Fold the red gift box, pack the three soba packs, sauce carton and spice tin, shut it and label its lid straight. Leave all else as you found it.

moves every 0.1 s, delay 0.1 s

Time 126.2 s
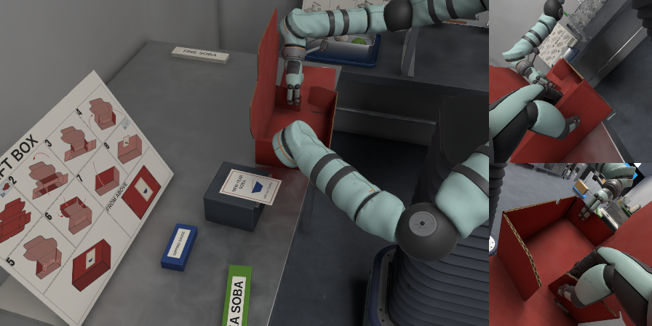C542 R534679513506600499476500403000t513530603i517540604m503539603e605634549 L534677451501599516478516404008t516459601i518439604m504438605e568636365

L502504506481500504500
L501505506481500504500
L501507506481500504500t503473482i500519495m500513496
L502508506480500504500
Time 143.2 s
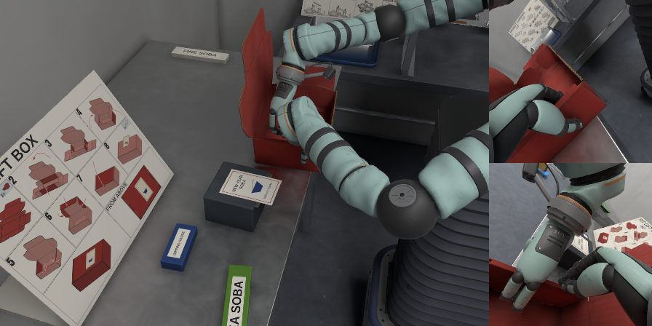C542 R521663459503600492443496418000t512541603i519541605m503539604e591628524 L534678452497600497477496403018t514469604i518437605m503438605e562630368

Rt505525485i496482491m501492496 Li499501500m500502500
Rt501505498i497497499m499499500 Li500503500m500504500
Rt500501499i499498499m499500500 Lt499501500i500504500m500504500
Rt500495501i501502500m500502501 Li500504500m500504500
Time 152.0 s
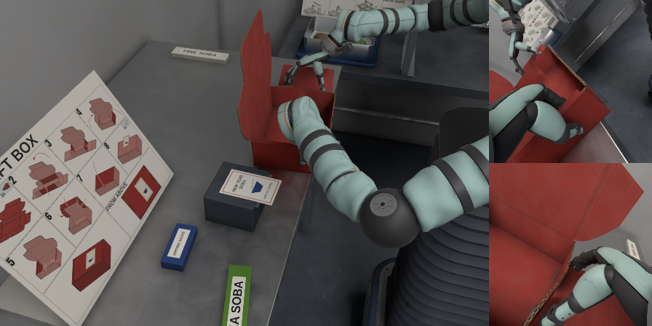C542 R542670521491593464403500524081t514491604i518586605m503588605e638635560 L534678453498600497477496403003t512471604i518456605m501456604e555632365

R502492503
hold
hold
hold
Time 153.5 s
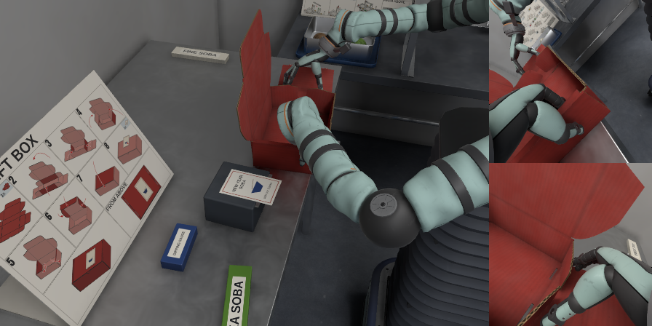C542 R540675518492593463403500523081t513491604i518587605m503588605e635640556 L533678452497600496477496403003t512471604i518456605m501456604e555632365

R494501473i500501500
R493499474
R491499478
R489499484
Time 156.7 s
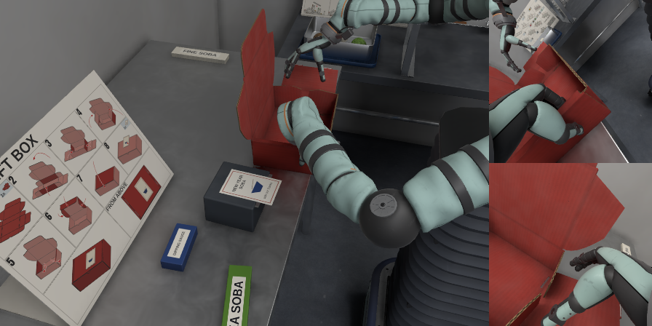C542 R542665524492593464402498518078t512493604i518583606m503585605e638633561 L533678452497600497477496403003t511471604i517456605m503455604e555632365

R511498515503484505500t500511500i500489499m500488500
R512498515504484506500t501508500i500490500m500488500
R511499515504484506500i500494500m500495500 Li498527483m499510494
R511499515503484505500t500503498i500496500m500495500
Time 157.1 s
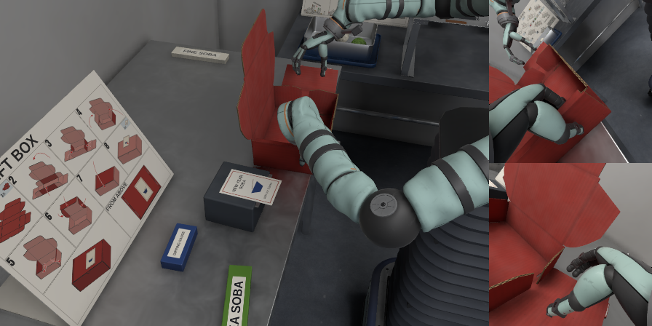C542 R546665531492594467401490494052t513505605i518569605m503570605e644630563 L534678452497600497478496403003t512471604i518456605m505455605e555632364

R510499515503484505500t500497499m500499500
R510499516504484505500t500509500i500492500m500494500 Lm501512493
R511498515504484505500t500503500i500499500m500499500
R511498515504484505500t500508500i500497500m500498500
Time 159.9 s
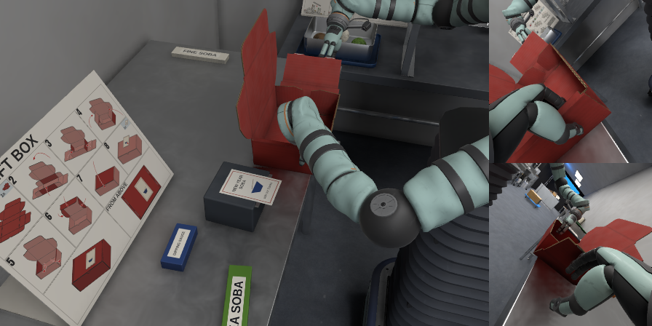C542 R559667542482593467456462418044t513511605i518568605m503567605e645637560 L534678452497600497477496403003t511471604i517456605m503455605e555632365

R495482476m501501500
R494484475500499500500
R494486474
R494488473500498500500m500501500
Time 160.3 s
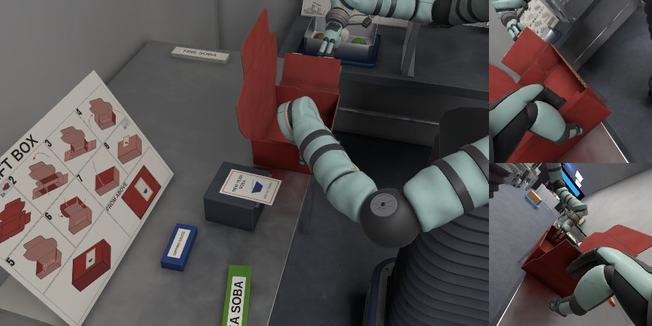C542 R556661531483593467457463418044t513511605i518568605m504568605e643636560 L534678452497600497477496403003t511471604i517456605m503455605e555632365

R494491472
R493495473
R494502476499498501500
R495508479499496500500
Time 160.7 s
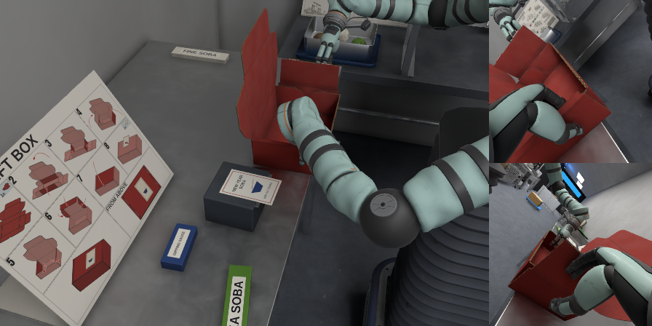C542 R553660520483593466459462417044t513511605i518568605m504568605e639638558 L534678452497600497477496403003t511471604i517456605m503455605e555632365

R494509481500495500500 Lt508462477i498527482
R494509482501493500500
R494511483501492500500
R495515484503492499500
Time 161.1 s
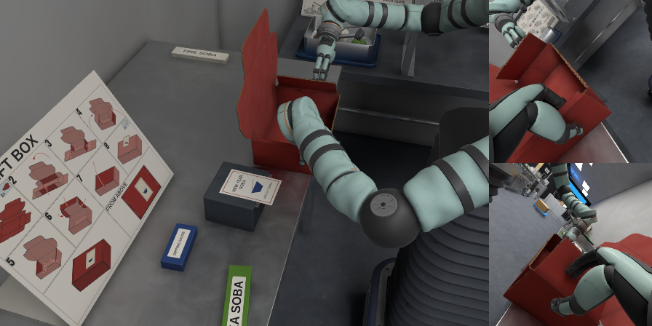C542 R550664512487593465468463413043t513511605i517566605m504568605e632640554 L534678452497600497477496403003t512471604i517457605m503455605e555632365

R496515486508493498500i500503500
R497513489513495496500
R498512492517497495500m500500501
R500511496518499495500
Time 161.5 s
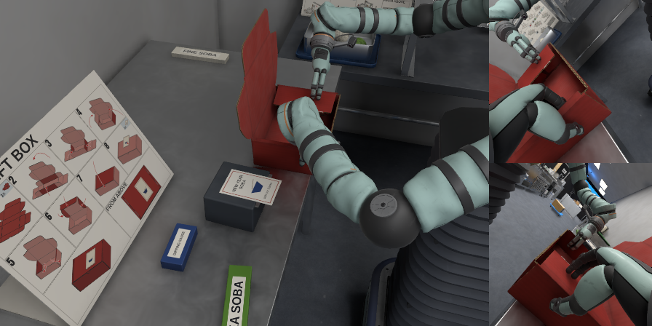C542 R548671508496599484473483405045t513511605i517568605m504569605e625638552 L534678452497600497477496403003t512471604i517457605m503455605e555632365

R501512500518500495500
R502513504517500495500m499499501
R502508503510500497500i500499500
hold
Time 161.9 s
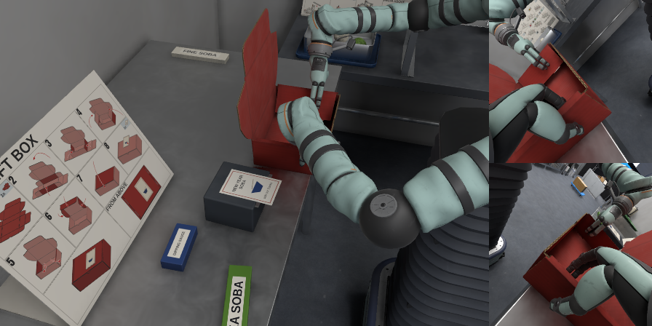C542 R549676510501600502473502404045t513511605i517569605m503569606e621635552 L534678452497600497477496403003t512471604i517457605m503455605e555632365

R501500500501500500500i500499501m500498500
hold
Ri501498500m500498499
Rt500501500i500501500m501501500
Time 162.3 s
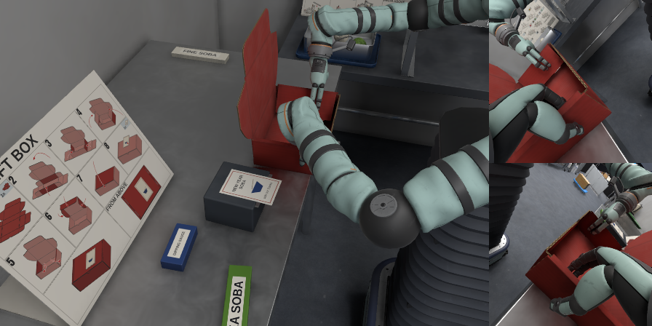C542 R549676510501600503473503404045t513511605i518568606m503568606e621635552 L534678452497600497477496403003t512471604i517457605m503455605e555632365

Rt501514500m501502500
Rt503526498i500501500
Rt505534491
Rt506535485i500491500m500491500
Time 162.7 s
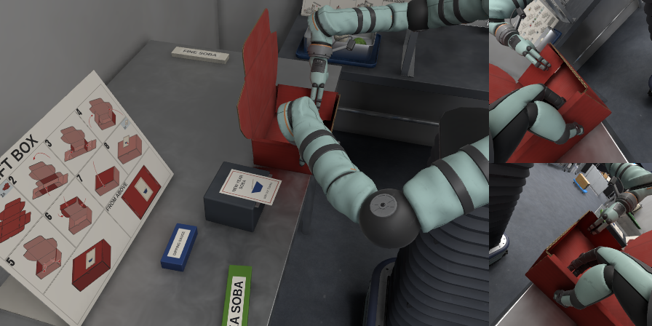C542 R549676510501600503473503404031t515528604i518571605m504571606e621635552 L533678452497600496477496403003t512472604i517457605m503455604e555632364

Rt506535479i500485500m500485500
Rt505534475 Lt508460476m501510494
Rt504532473i500491499 Li498524484
Rt503531472
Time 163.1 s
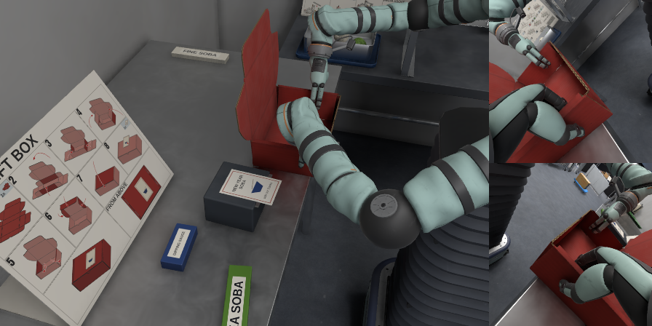C542 R549676511501600503473504404014t517539600i518565606m504565607e622635553 L533679451497600496477495403003t511474605i517460604m501458604e555632364

hold
Rm500491498
hold
hold
R500498496494501502500t501520487i499492498m500493497
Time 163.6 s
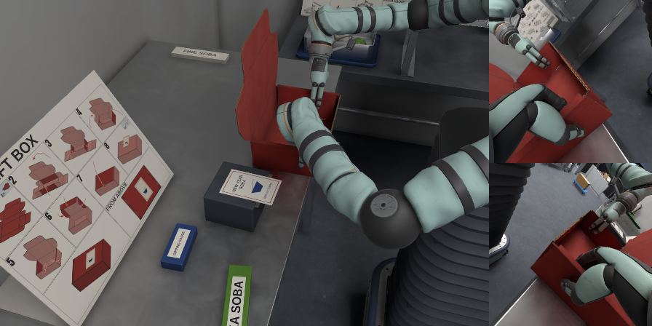C542 R549676511501600503473503404013t516540599i518566606m504566607e622635553 L533679451497600496477495403003t511474605i517460604m502458603e555632364

R501498497488501505500t499508498i499482496m500487496
R501499498486501505500t502521489i499473492m500482494
R501499499485501505500t504528482i499473491
R501499499485501506500t505534477
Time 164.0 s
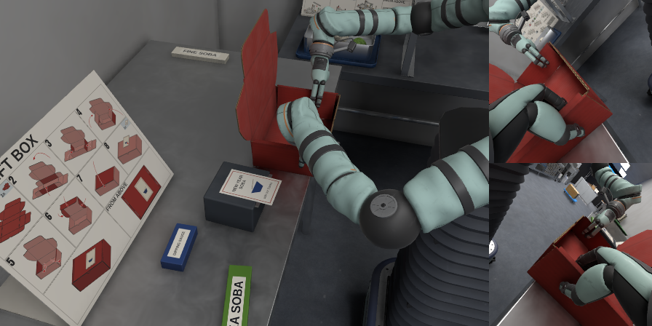C542 R549676511495599486472485405008t514536602i517556604m503557604e627640552 L533678452497600496477496403003t512474605i517459604m502458604e555632364

R501499498485501506500i500484493m500493498
R501499498484501506500
R500499498484501505500t506530479m501493498
R500499498485501505500i501482493
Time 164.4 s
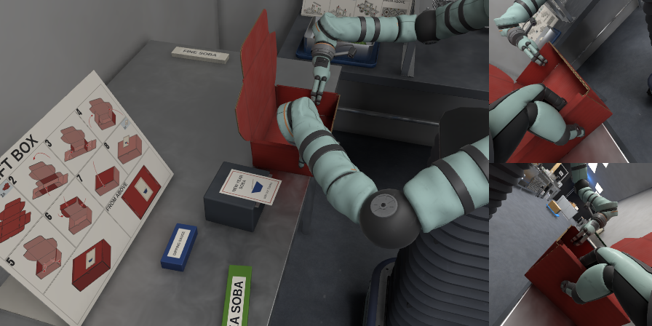C542 R549677511487593465473463411003t514539601i516554604m503555605e631645550 L533678451497600496477495403003t512474605i517460604m502458603e555632364

R501499498485501506500
R501498497490501504500
R500497497496501502500
R500496495504500499500t506532478m500494497
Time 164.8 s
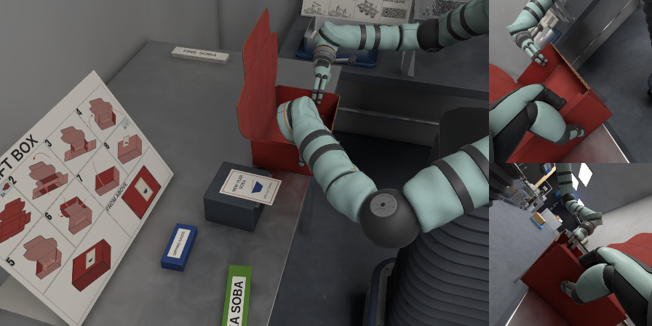C542 R549677511482587453474450417004t514538601i518554604m504554605e633648548 L533678452497600496477496403003t512474605i517460604m502458603e555632364

R500497494511499497500
R499498494514500496500
R499498494515500495500 Lt508458475i498522485m503508496
R499499493516500495500t506532475i499483493
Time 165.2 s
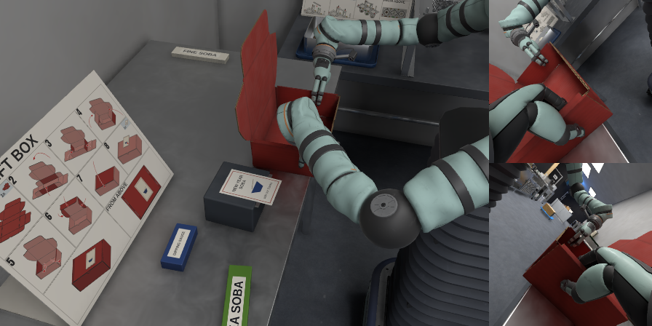C542 R549677511487595471472468409003t515539601i518554604m504555605e630643551 L533678451497600496477495403003t512474605i517460604m502458603e555632364

R499500493517500495500 Lm501506497
R499501493517500495500t506531477 Lm498503499
R499502494517500494500
R499503494518500494500 Lm499505497
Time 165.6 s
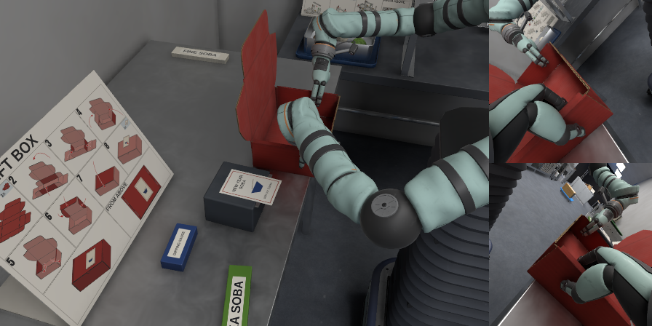C542 R549677511495600496470495405003t514538601i517553603m504555604e625637553 L533678451497600496478495403003t512474605i517460604m504458604e555632364

R499505494518500494500t506532476i500484495m500495499
R500506494518500494500t504530480i500481492m500490496
R500507495516500495500 L502498503m501506497
R500506497506500498500
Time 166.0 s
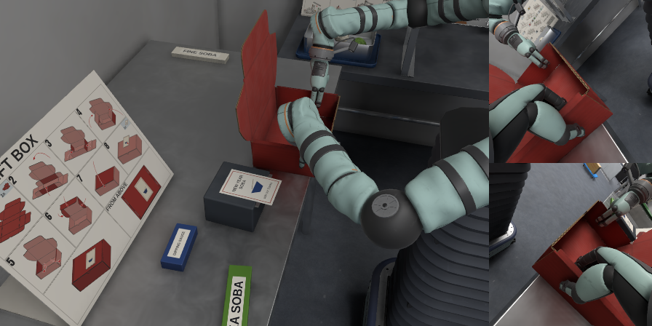C542 R549677510503597523471522407004t514536602i517552603m504553603e617631552 L533678451497600496478496403003t512474605i517459604m503458604e555632364

R501504499495500501500
R501503501490500502500
R501503501489500503500
R501502501489500504500
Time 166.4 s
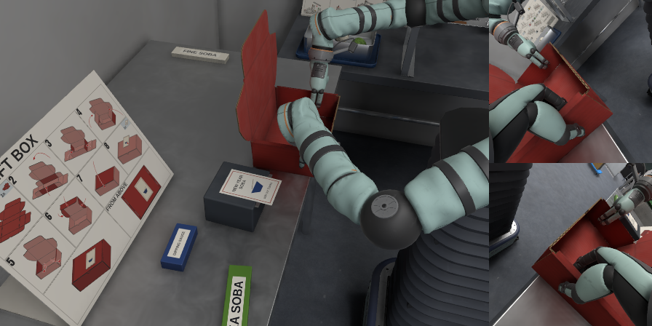C542 R549677510501599516471516406003t514535603i517551602m503552603e620633553 L533678451497600496478496403003t512474605i517459604m504457604e555632364

R501501500489501503500
R501501500493501502500
hold
hold
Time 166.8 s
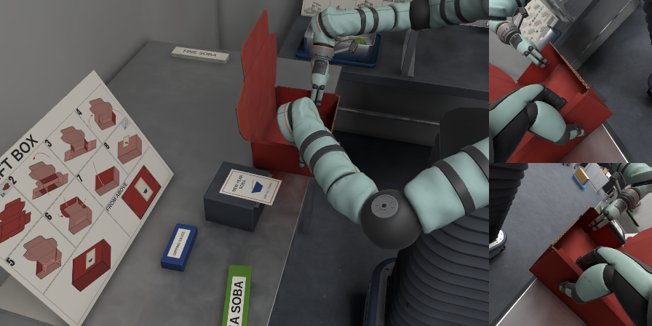C542 R549677510497600504470503405003t514536603i517551603m503552603e623635553 L533678451497600496478496403003t512474605i517459604m504457604e555632364

hold
R501504498498499500500t503527484i500487495m500495497 L502501501502501499500t507463480i498519488m500503498
R500507498496499499500t502520490i500491498m500497499 L501506499504502498500t506469486i499514492m499501500
R500509497494499499500t501515494i500495499m500499500 L500511497505503497500t505475490i499511495m499498501
R500511496493499499500t501512495i500497499m501500500 L500512496506503497500t505478492i499509495
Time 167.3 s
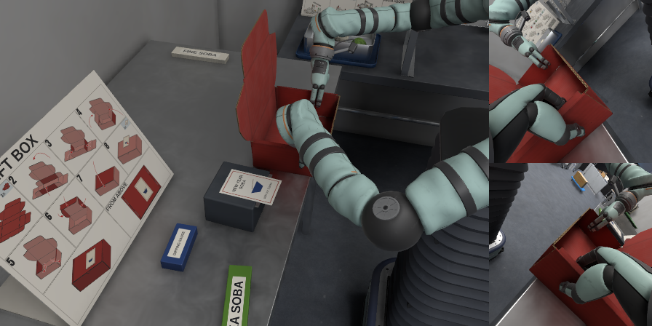C542 R549678510498600501471500404004t514536603i518552604m503553603e623636553 L533679451499600500476500403004t512473604i517458604m504456604e557633363

R499508497495500499500t501510496i500499499m500501500 L499510496505502497500t502483495i500508497m500503498
R499503497498500500500t502509496i500501500 L499506497t501486496i501508497
R499502496t501507498m500501501 Lt500488497i501508497
R499503496t501506498i500500501 L501505498t500489497i500507497m500503498
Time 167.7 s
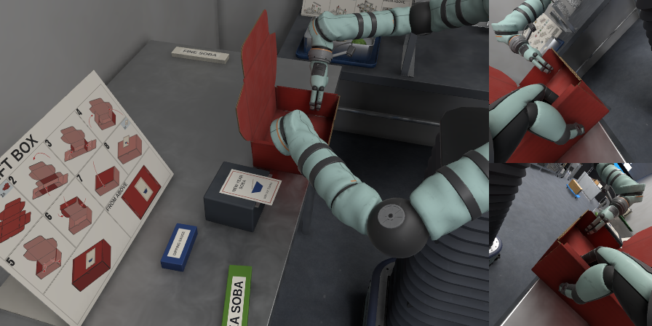C542 R549680510498600495472495404006t513535603i518553604m503554604e624638552 L533681450502600505473506404004t513472604i517456605m503455605e558635362

R500503496t501505498m500501500 L501505499t500489497m500502499
R500503497i499500500m500501500 L501505499
R500503497t501506498 L501505499t501490497i500506498
R500504497 L501506499
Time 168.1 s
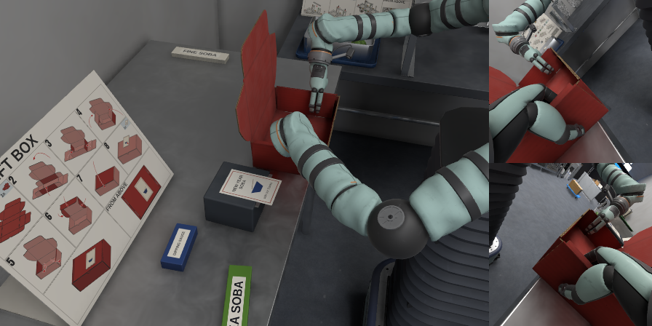C542 R549682510498600495472495404009t514534603i517555604m504555604e624638551 L533682450502600505473506404005t512473605i517456605m503455604e558636362

R500503497t500505499 Lm501501500
R500503497i501500500 L500504499
R500503497 L501505499
R500503497 L501505499i499507497
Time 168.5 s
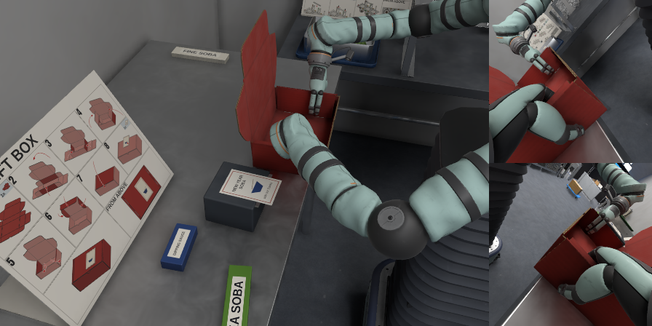C542 R549683510498600495472495404010t513532604i517555604m504556604e624639551 L533683450502600505473506404005t512472604i518455605m504454605e559636363

R500503497t501507498 L501505499
R500504498 L501505499
hold
hold
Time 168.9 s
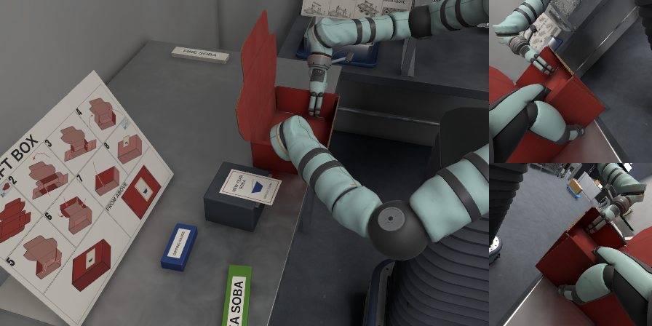C542 R548684509498600495472495404011t513532604i518555604m504556604e624640550 L533684450502600505473506404005t512473604i517456605m504454605e559637363

hold
R501500498500500504500t502511496i500498499m500499500 L501501499503500503500t502488497i500509497m500503499
R502498499501500507500i500497500 L501500498507500506500t502487496
R502497499502501508500 L501499497508499508500i500509496
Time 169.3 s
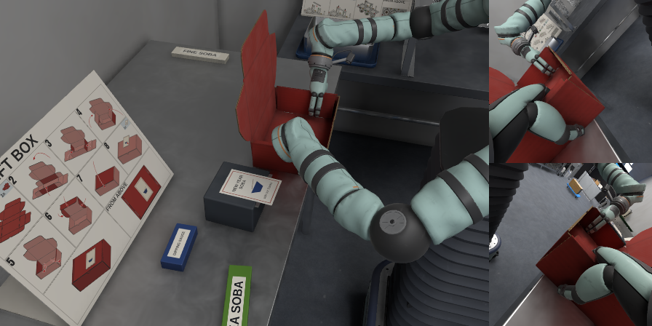C542 R549684510493600496472495404010t514533604i518555604m504556604e626640551 L533684450497599510473509404005t513473605i517456605m504454605e561638360

R502496499502501509500t501511496i499497500m500498500 L502498498508499508500
R503495499502500510500t501512496i499496499 L502497498508499507500
R503495500502500509500 L502497498507499507500
Rm500498499 L502498499504499505500
